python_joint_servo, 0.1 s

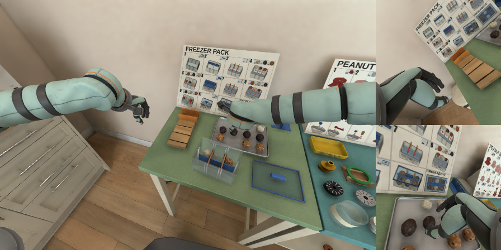R joints 106 39 -108 95 -142 81 -58, 586 -92 54, 21 25 -94, 65 -75 -5, 26, tips 12 13 105, 12 66 105, 5 36 62. L joints 67 82 -50 128 89 -90 93, 478 249 153, 0 0 -100, -100 -1 0, 18, tips 12 -24 105, 20 -55 105, 5 -54 105. Torso joints 235. Base. Camera 149 17 500, 67 15 -72, 19 -98 -3
right.servo_j([1.851, 0.686, -1.881, 1.655, -2.482, 1.422, -1.007])
right.gripper.move(0.026)
right.move_thumb(0.012, 0.013, 0.105)
right.move_index(0.012, 0.066, 0.105)
right.move_middle(0.005, 0.036, 0.062)
left.servo_j([1.171, 1.432, -0.870, 2.235, 1.546, -1.567, 1.619])
left.gripper.move(0.018)
left.move_thumb(0.012, -0.024, 0.105)
left.move_index(0.020, -0.055, 0.105)
left.move_middle(0.005, -0.054, 0.105)
torso.move(0.235)
base.move(0.000, 0.000, 0.000)

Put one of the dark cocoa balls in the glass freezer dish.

right.servo_j([1.833, 0.690, -1.880, 1.659, -2.506, 1.400, -0.986])
left.move_index(0.020, -0.055, 0.106)
